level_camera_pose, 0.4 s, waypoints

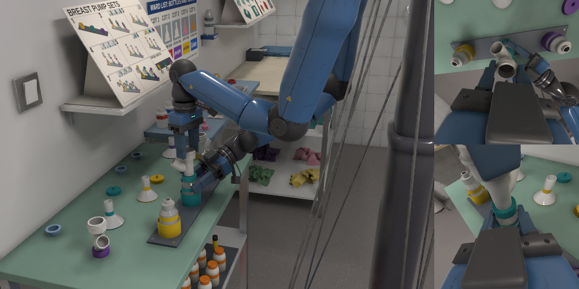R -92 598 1128, -75 38 -53, -57 0 82, 47. L -95 489 1126, 0 100 1, 59 -1 81, 46. Base. Camera 1485, -1 39 92, 100 2 0
R477649532425538447443500582047 L476622532500600501559499581046 B500500500

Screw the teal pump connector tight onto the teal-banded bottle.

R477650532425539447442500582037 L476622532500600501563499577036
